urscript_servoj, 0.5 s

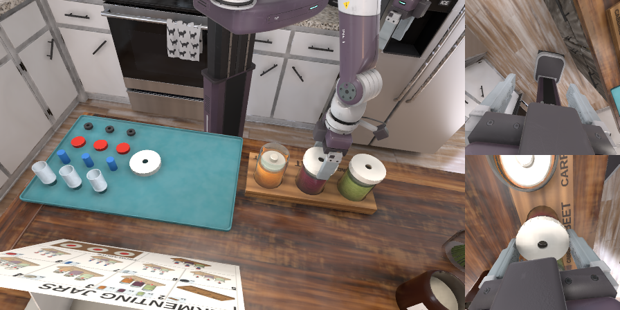R joints 6 49 29 74 -1 28 131, 503 -234 130, 2 -1 -100, -69 72 -2, 86. L joints -6 8 29 109 0 34 7, 383 153 300, 0 0 -100, 0 -100 0, 94. Torso joints 974. Base. Camera 664 -715 641, -46 45 -76, 63 77 8
servoj([0.1010, 0.8474, 0.5011, 1.2930, -0.0101, 0.4814, 2.2829]) # right
rq_move(22) # right
servoj([-0.1122, 0.1434, 0.5123, 1.8977, -0.0017, 0.5892, 0.1135]) # left
rq_move(0) # left
set_torso([0.974])
set_base([0.000, 0.000, 0.0000])

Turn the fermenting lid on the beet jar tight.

servoj([0.1028, 0.8651, 0.5003, 1.2805, -0.0018, 0.4848, 2.4161]) # right
rq_move(46) # right
servoj([-0.1132, 0.1461, 0.5100, 1.8934, -0.0020, 0.5941, 0.1148]) # left
set_base([0.000, 0.000, 0.0002])
